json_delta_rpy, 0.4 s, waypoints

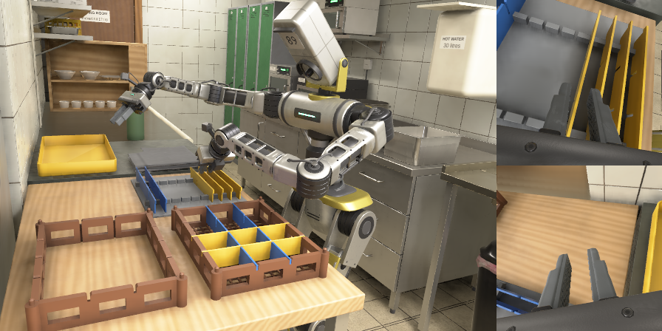R 574 -448 227, 75 16 -64, 20 -98 0, 20. L 380 -173 102, -11 -71 -69, -99 16 0, 20. Base. Camera 1075 920 497, -60 -75 -28, -79 61 6

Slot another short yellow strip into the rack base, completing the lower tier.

{"right": {"position": {"x": -0.1, "y": -0.1, "z": -0.1}}, "left": {"position": {"x": -15.8, "y": -53.4, "z": -13.8}, "rotation": {"roll": 0.1, "pitch": 0.0, "yaw": -4.5}}}
